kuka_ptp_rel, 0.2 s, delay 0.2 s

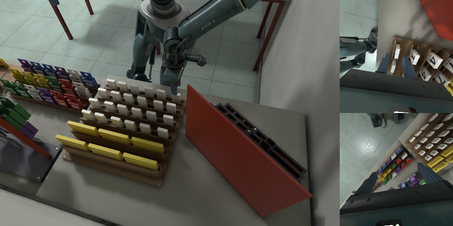R joints 114 9 -89 85 -67 97 -103, 416 26 374, 0 0 -100, 0 100 0, 110. L joints 21 107 -60 137 72 -53 -17, 219 389 90, -1 0 -100, 85 53 -1, 34. Torso joints 444. Base. Camera 548 776 695, -33 -44 -84, -76 65 -4

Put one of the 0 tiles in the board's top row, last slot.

R: PTP_REL {A1 -0.01, A2 -0.05, A3 -0.01, A4 -0.08, A5 -0.01, A6 0.01, A7 -0.03}
L: PTP_REL {A1 -0.85, A2 -1.98, A3 -0.61, A4 -1.47, A5 -1.91, A6 0.29, A7 0.59}
